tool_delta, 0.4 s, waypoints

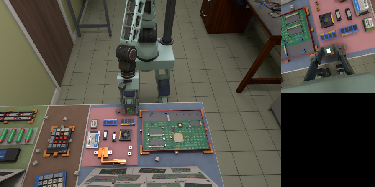R -63 765 478, 1 92 -38, -100 0 -2, 45. Base. Camera 1648, -1 80 60, 100 2 0

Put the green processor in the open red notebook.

R500500500500500500480 B500500500
